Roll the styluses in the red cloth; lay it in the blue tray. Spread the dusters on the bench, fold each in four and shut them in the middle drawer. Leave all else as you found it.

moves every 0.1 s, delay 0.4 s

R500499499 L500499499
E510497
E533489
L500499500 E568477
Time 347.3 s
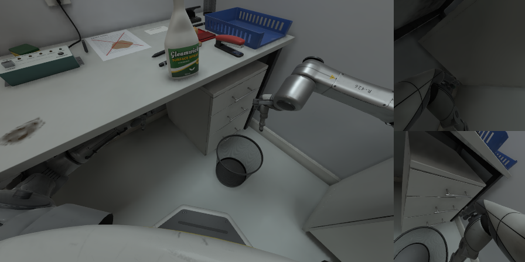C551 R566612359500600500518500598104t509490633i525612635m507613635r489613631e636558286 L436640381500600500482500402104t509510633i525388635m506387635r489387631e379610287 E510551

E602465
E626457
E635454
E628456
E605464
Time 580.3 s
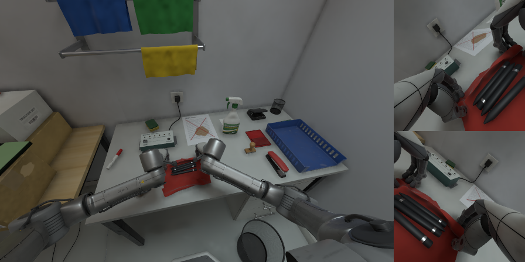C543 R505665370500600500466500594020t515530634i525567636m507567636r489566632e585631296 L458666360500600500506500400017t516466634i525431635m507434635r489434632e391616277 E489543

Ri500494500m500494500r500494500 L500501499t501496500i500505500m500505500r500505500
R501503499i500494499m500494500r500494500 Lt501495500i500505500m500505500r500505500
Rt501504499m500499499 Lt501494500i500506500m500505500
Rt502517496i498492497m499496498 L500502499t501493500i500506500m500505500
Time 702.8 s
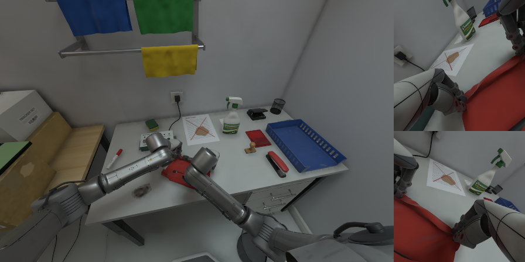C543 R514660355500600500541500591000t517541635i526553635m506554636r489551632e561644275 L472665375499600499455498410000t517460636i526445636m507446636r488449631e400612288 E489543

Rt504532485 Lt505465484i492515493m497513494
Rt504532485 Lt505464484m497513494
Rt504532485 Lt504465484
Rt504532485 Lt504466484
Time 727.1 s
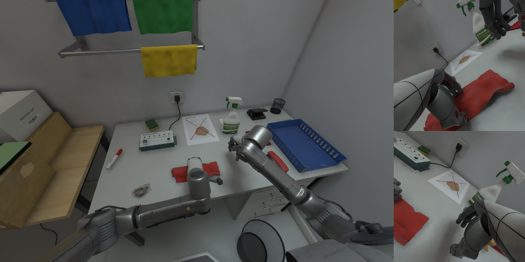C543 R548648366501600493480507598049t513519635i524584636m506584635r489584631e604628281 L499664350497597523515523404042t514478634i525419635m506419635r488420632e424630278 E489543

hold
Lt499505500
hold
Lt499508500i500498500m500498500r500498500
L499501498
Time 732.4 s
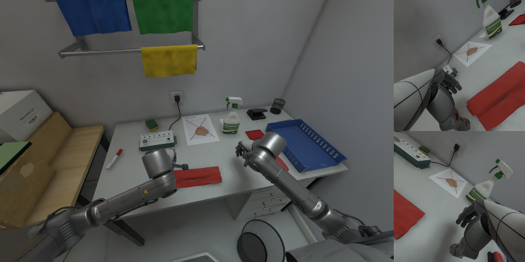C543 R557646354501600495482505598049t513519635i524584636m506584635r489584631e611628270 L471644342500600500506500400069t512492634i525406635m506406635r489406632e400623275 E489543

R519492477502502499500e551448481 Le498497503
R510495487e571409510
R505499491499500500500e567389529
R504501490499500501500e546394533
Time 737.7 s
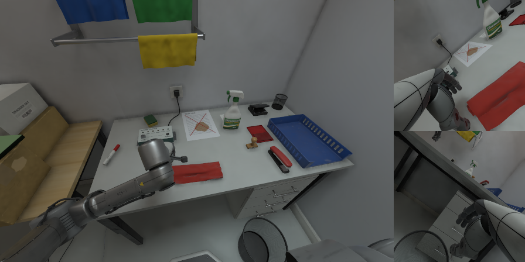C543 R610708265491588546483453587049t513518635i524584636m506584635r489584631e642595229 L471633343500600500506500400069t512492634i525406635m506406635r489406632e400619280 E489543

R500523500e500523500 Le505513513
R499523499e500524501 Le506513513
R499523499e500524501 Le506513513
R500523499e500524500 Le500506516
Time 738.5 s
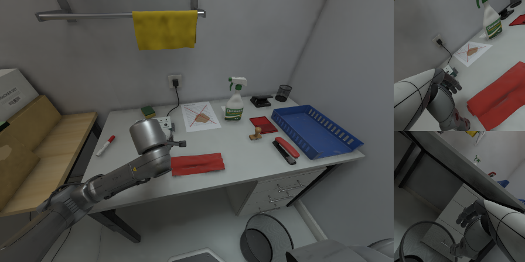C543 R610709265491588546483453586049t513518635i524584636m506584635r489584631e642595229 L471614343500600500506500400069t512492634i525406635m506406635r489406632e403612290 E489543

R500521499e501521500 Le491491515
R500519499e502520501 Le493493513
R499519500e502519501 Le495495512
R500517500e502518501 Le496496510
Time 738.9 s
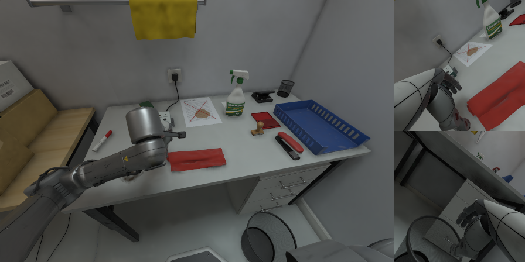C543 R610710265491588546483453586049t513518635i524584636m506584635r489584631e641595229 L471605343500600500506500400069t512492634i525406635m506406635r489406632e398600297 E489543

R500516499e501516500 Le497497508
R500514499e500514500 Le498497506
R500513500e500513500 Le498497505
R500511500e500511500 L499500500e498498504
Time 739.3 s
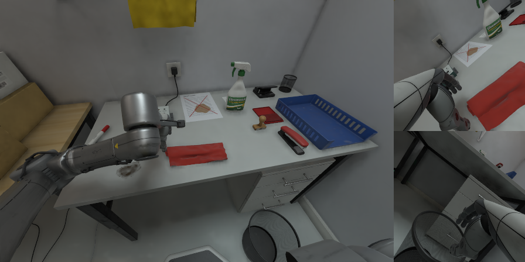C543 R610708265491588546483453587049t513518635i524584636m506584635r489584631e642595229 L471596343500600500506500400069t512492634i525406635m506406635r489406632e395587303 E489543

R499509500e500509501 Le499499503
R499506499e500507501 L500500499
R500504500e500505500
R500503500
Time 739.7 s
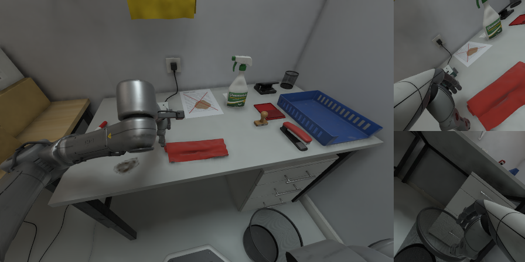C543 R610708265491588546483453587049t513518635i524584636m506584635r489584631e642595229 L471589343500600500506500400069t512492634i525406635m506406635r489406632e394580305 E489543

R500501500
hold
L499500499
hold
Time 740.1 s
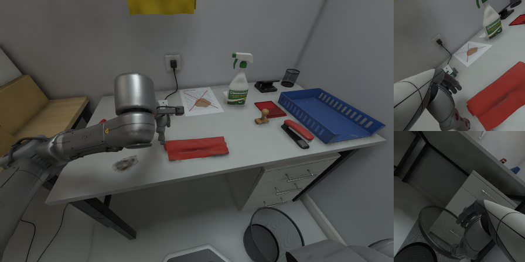C543 R610708265491588546483453587049t513518635i524584636m506584635r489584631e642595229 L471587343500600500506500400069t512492634i525406635m506406635r489406632e394577306 E489543

hold
R492500499499506500500t500501500i500498500m500498500r500498500
R485501499499512500500
R480502499499515500500
R481502499499515500500
R480503500499515500500
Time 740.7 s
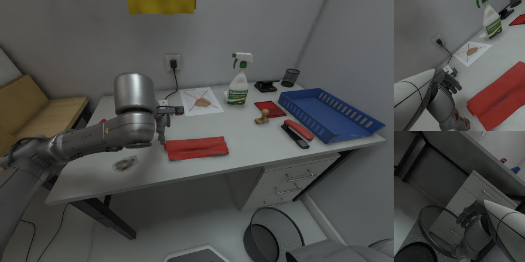C543 R610708265491588546483453587049t513518635i524584636m506584635r489584631e642596229 L471587343500600500506500400069t512492634i525406635m506406635r489406632e394578306 E489543

R481502499499515499500
R481502500499515499500
R482503499499514500500
R488512500500509500500
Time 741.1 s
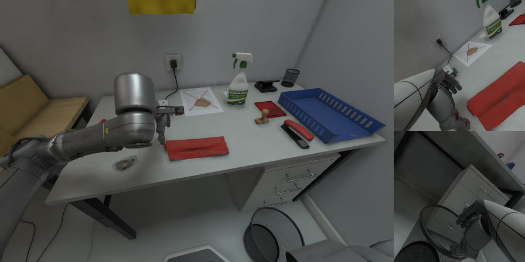C543 R603710265500589545501455589046t513519635i524582636m506582635r489582631e639599222 L471587343500600500506500400069t512492634i525406635m506406635r489406632e394578306 E489543

R495520500
R499525500
R500525499500500500500
R500525499
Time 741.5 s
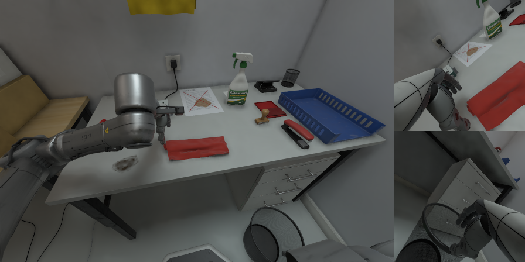C543 R596711265509590542519457588046t513519635i524582636m506582635r489582631e633604214 L471587343500600500506500400069t512492634i525406635m506406635r489406632e394578306 E489543

R500524500
R499524500
R499523500
R500515500
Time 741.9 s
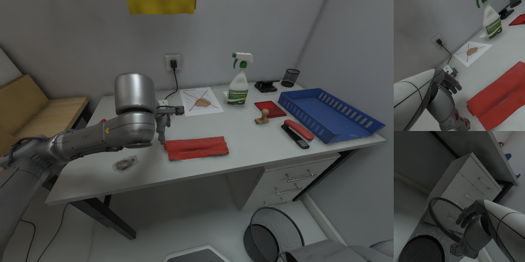C543 R595722265510590543520456588046t513519635i524582636m506582635r489582631e626612214 L471587343500600500506500400069t512492634i525406635m506406635r489406632e394578306 E489543

hold
hold
hold
hold
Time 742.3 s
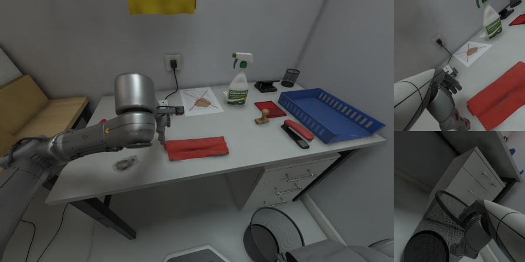C543 R595731265510590543520456587046t513519635i524582636m506582635r489582631e620620216 L471587343500600500506500400069t512492634i525406635m506406635r489406632e394578306 E489543

hold
hold
R500500500
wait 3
Rt501505500i500496500m500496500r500496500
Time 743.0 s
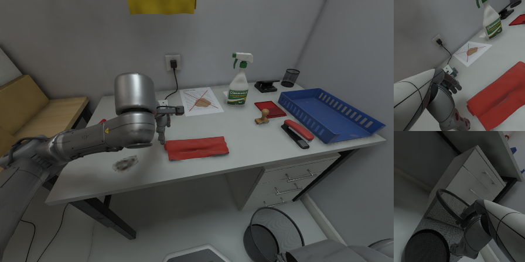C543 R595732265510590542520456588046t513519635i524582636m506582635r489582631e619621216 L471587343500600500506500400069t512492634i525406635m506406635r489406632e394578306 E489543

Rt501506500i500494500m500495500r500495500
Rt501506500i500494500m500495500r500495500
Rt501506500i500494500m500495500r500495500
Rt501506500i500494500m500495500r500495500
Rt501506500i500494500m500495500r500495500
Rt501506500i500494500m500495500r500495500
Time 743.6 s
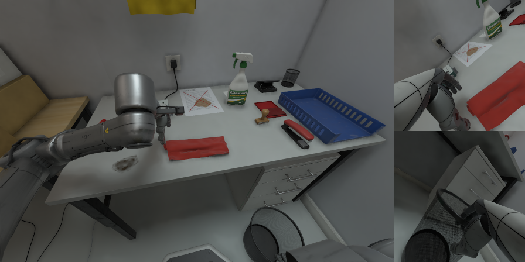C543 R595732265510590542520456588039t514523635i524579636m506579635r489579631e619621216 L471587343500600500506500400069t512492634i525406635m506406635r489406632e394578306 E489543

Rt501505500i500494500m500495500r500495500
Rt501505500i500493500m500495500r500495500
Rt501505500i500493500m500495500r500494500
Rt501506500i500493500m500495500r500494500
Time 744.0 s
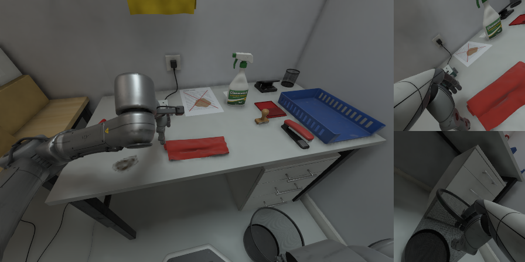C543 R595732265510590542520456588025t515530635i524571636m506573635r489573631e619621216 L471587343500600500506500400069t512492634i525406635m506406635r489406632e394578306 E489543

Rt501506500i500493500m500495500r500494500
Rt501506500i500494500m500495500r500499500
Rt500502500i500498499m500495500
Rt500501499i500498498m500495500
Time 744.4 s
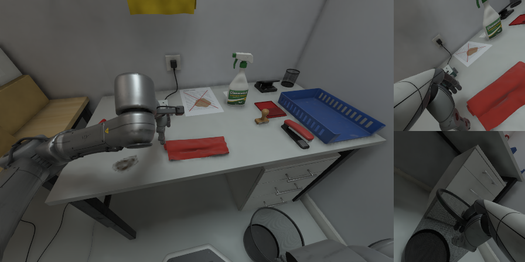C543 R595732265510590542520456588012t516536635i525563636m506566635r489566632e619621216 L471587343500600500506500400069t512492634i525406635m506406635r489406632e394578306 E489543

Rm500495500
Rt502516495i498488496m500498498r500497499
Rt503526491i497485496m500496497r500494498
Rt504533486i496481493m500493495r500493497
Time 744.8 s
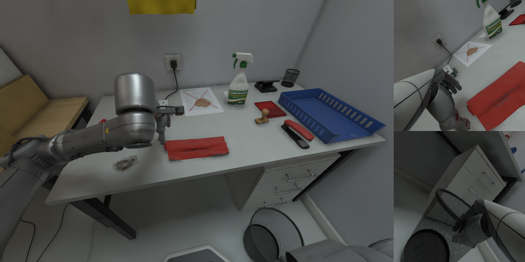C543 R595732265510590542520457588006t516539636i526561638m506560636r489563632e620620216 L471587343500600500506500400069t512492634i525406635m506406635r489406632e394578306 E489543

Rt504533486i495480492m500494497
Rt504534485i497482492m500497498r500495498
Rt504535485i497486494
Rt504535485
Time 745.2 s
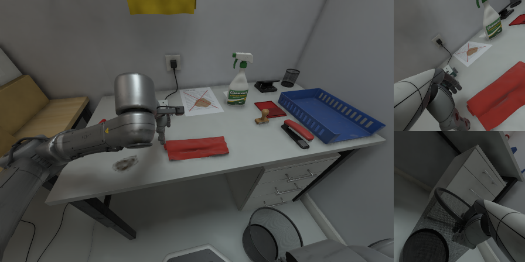C543 R595732265510590542520457588001t517540635i525557637m506557634r489563632e619621216 L471587343500600500506500400069t512492634i525406635m506406635r489406632e394578306 E489543

Rt504535485i501485494
Rt504534485m499496498
Rt504533485
Rt504534485i496485494
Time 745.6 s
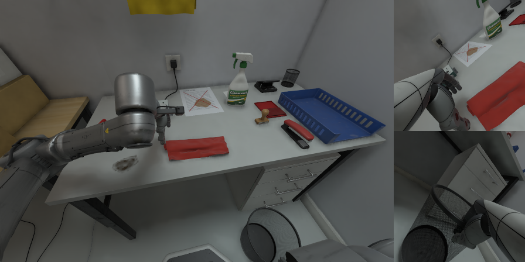C543 R595732265510591540520458589000t516539635i520554635m507555634r489563631e620620216 L471587343500600500506500400069t512492634i525406635m506406635r489406632e394578306 E489543

R500498500t504534485
R500495500t504534485r500494497
R500492500t504534484i494486494m500497498
R500490500t504534484r500493497
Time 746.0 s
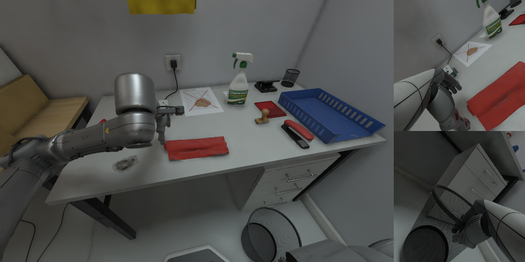C543 R595732265509591541520458589000t517540635i526555636m506556634r489563632e620620216 L471587343500600500506500400069t512492634i525406635m506406635r489406632e394578306 E489543

R500489500t504534485r500494498
R500488499t504534485m500497499r500495498
R500489499t504534485i498484494
R500490499t503534485
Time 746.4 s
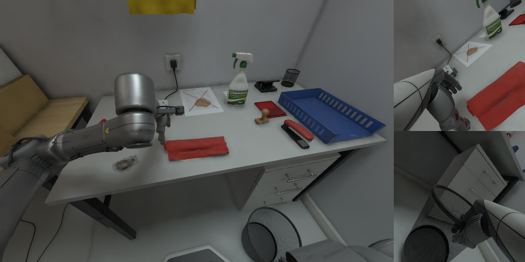C543 R595731265509591541520458589000t517540635i527554636m506556634r489563631e621619216 L471587343500600500506500400069t512492634i525406635m506406635r489406632e394578306 E489543

R500492500t503534485i497486495
Rt503534484i493488495
Rt504535485
R499498500503500500500t504534484
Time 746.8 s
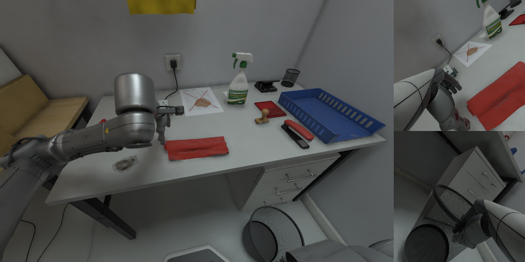C543 R595727265510591541520458589000t517540635i525554636m506556634r489563631e623617215 L471587343500600500506500400069t512492634i525406635m506406635r489406632e394578306 E489543

Rt504534485i496485494
R499497500503500499500t504534485
Rt503534485
R500498499t503534485
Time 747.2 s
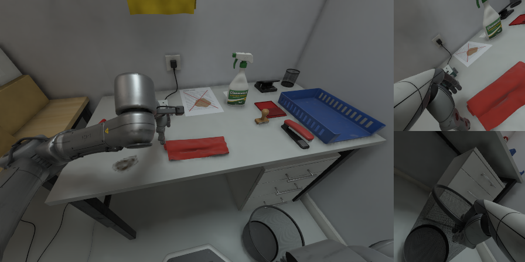C543 R596726265510591541520458588000t517540635i525555636m506556634r489563631e624616215 L471587343500600500506500400069t512492634i525406635m506406635r489406632e394578306 E489543

R497498499503499500500t503534485
R491498498503496500500t503534485
R486498498502493500500t503534485m500498499r500495498
R484498498502492500500t503534485
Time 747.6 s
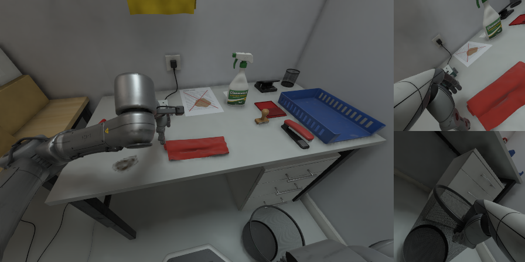C543 R595726265510590542520457588000t517540635i521555636m506556634r489563631e623616215 L471587343500600500506500400069t512492634i525406635m506406635r489406632e394578306 E489543

R484498498502492500500t502534485
R484498498502492500500t502534485
R484498498502491500500t502534485
R484498498502492500500t502534485
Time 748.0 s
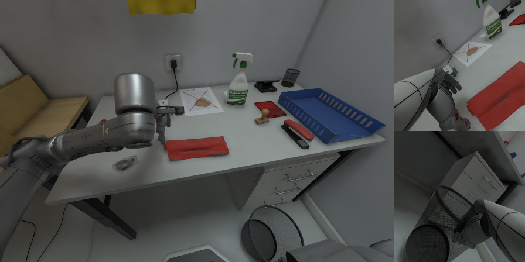C543 R592726264508590543516457589000t517540635i521555636m506555634r489561631e623616215 L471587343500600500506500400069t512492634i525406635m506406635r489406632e394578306 E489543

R483498502502492500500t502534485
R481498509502492500500t502534484
R481497514502492500500t502534484i500485494
R480497516502493500500t501535484
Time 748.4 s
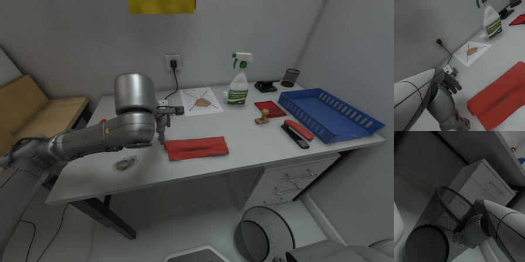C543 R586726264503590543506457590000t517540635i521555636m507556634r489561631e623617217 L471587343500600500506500400069t512492634i525406635m506406635r489406632e394578306 E489543

R480497517503493500500t501534484
R480498516502493500500t501534484i499486494
R480498517502492501500t501534485
R480498516502492501500t501534484i499488495
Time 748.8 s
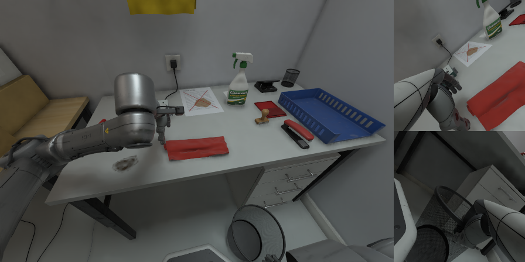C543 R578726267498590543495457590000t517540635i522555636m507556634r489562631e624618221 L471587343500600500506500400069t512492634i525406635m506406635r489406632e394578306 E489543

R479497518502493501500t501534485i498489496
R478497518502494500500t501534485
R479497520502495500500t501534485e497507518
R478497520502495501500t501534485e496507518
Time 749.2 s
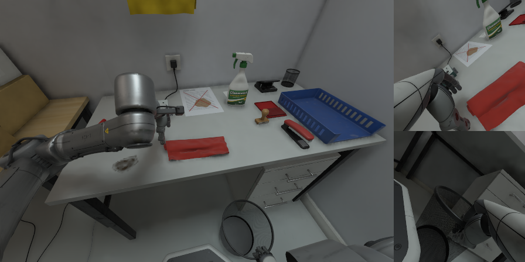C543 R570726274494590543486457589000t517540635i525555636m507556634r489562631e623620226 L471587343500600500506500400069t512492634i525406635m506406635r489406632e394578306 E489543

R478498521502495501500t501534485
R478498520502495501500t501534484
R479498520502495501500t501534484
R479497520502495500500t501534484
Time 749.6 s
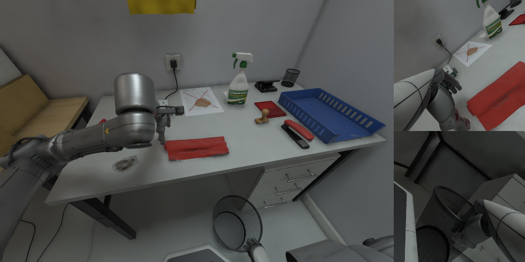C543 R561726281491590542478457587000t517540635i527556636m507556634r489563631e622623232 L471587343500600500506500400069t512492634i525406635m506406635r489406632e394577306 E489543

R480497522502496500500t501534484
R483498524502497501500t501534484
R487498527502498501500t501534484r500494497
R489499527502498501500t501534484
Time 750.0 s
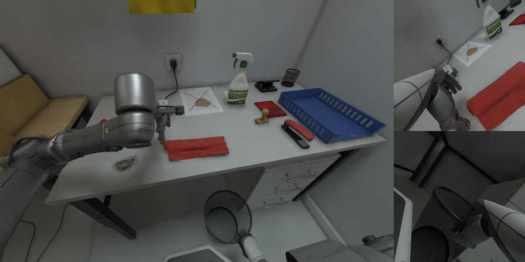C543 R552726290487590541472457586000t517540635i527556636m507556634r489563631e620626239 L471587343500600500506500400069t512492634i525406635m506406635r489406632e394577306 E489543

R489498528502498501500t501534484i495488495
R488498527502498501500t501534484r500495498
R487498528502498501500t501534484
R488498527502498501500t501534485i497487495
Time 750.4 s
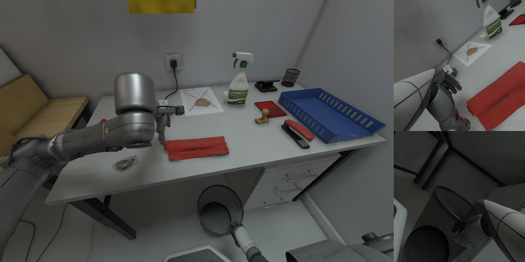C543 R545726300486590541468457584000t517540635i527556636m507556634r489563631e617628244 L471587343500600500506500400069t512492634i525406635m506406635r489406632e394577306 E489543

R489498527502498500500t501534485i497485495
R488498527502498500500t501533485
R490500522t501534484
R495502510t501534484i495488495
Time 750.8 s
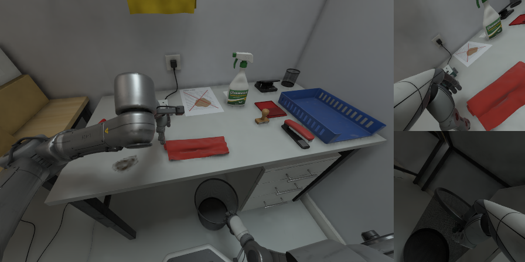C543 R540727311484590541466456583000t517541635i525557636m507556634r489563631e614630252 L471587343500600500506500400069t512492634i525406635m506406635r489406632e394577306 E489543

R499503502t501534484i496490496
R500504499t501535484i496489496
R500504499t501535484i497487495m499498499
R500504499t501535484
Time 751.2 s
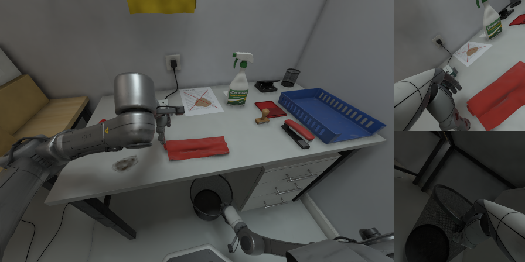C543 R536727322484590540463457582000t517540635i527555636m507556634r489563631e610632258 L471587342500600500506500400069t512492634i525406635m506406635r489406632e394577306 E489543

R500504499t501534484r500494497
R499504500t501535484i496488495
R500502500t501535484
R500500499501500502500t501534484
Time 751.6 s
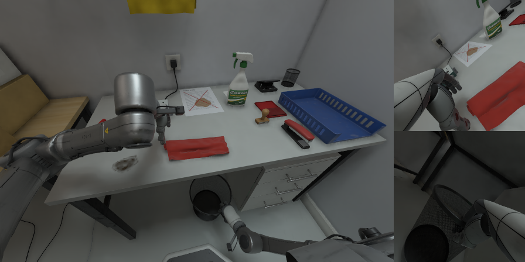C543 R536730322484590540463457582000t517540635i526555636m506556634r489563631e608633260 L471587342500600500506500400069t512492634i525406635m506406635r489406632e394577306 E489543

Rt501533484i497487495r500494498
Rt501533485i497486495r500495498
Rt500533485
R500498500t500533485i495485494
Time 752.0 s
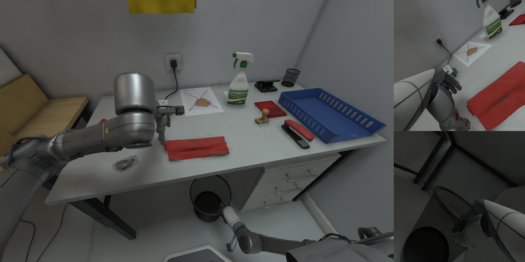C543 R535732323483590540463456582000t517541635i526556636m506557634r489563631e606634260 L471587342500600500506500400069t512492634i525406635m506406635r489406632e394577306 E489543

Rt501533484
Rt501534484
Rt500533484
Rt500533485
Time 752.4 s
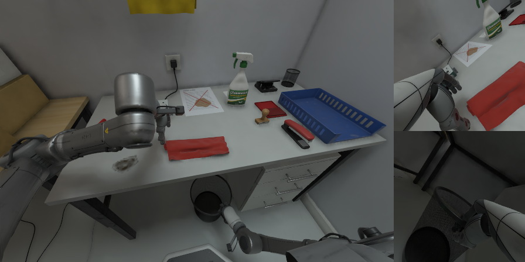C543 R536732322483590540464457583000t517541635i527557637m506557634r489563630e607634261 L471587343500600500506500400069t512492634i525406635m506406635r489406632e394577306 E489543

R500498499502500500500t500533485
Rt500533485
Rt500533485
Rt500533485
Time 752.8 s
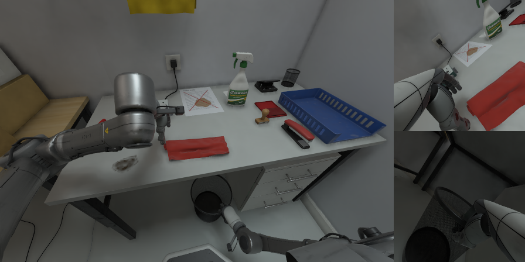C543 R536732322483590540464457583000t517542635i525556636m506557634r489563630e607634261 L471587342500600500506500400069t512492634i525406635m506406635r489406632e394577306 E489543

R500499500500500501500t499527489i498488496r500496498
Rt499511497i499495499m500499500r500498499
R500499500t500499500i499500500m500501500r500501500
Ri499500500
Rt500501499i499501500m500502500r500501500
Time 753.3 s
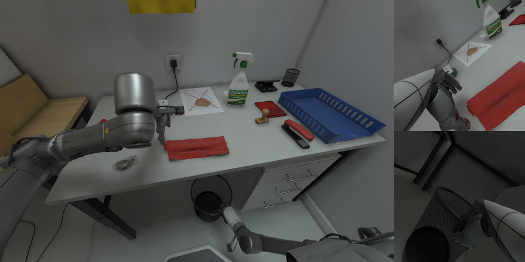C543 R536732322483590540464457583000t517542635i525556636m506557635r489563630e607634260 L471587342500600500506500400069t512492634i525406635m506406635r489406632e394577306 E489543

Rt500501499i500504500r500502500
Rt500499499i500504500m500503500r500503500
Rt500497499i499502497m500506500r500507500
Rt499494499i500512497m500510501r500510501
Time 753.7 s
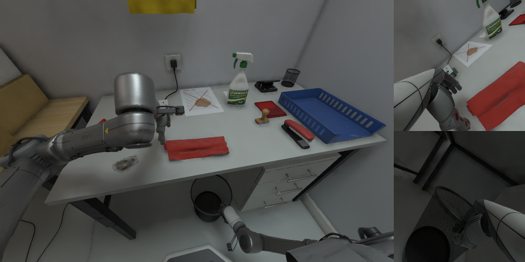C543 R536732323483590539464457583003t516538635i526559637m506558635r489564630e607633261 L471587343500600500506500400069t512492634i525406635m506406635r489406632e394577306 E489543

Rt499491499i500514495m501512500r500512501
Rt498490500i500522497m501512500r500512501
Rt498490500i500513501m501512500r500512500
Rt499492500m500510500r500510500
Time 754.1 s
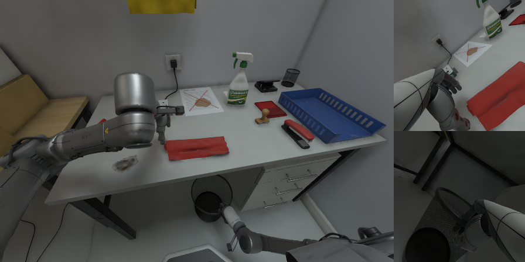C543 R536732322483590539464457583009t516536634i525560636m506563635r489569630e607634261 L471587343500600500506500400069t512492634i525406635m506406635r489406632e394577306 E489543

Rt499495500i500500502m500505500r500505500
Rr500501500
Rr500498500
Ri500499500r500497500
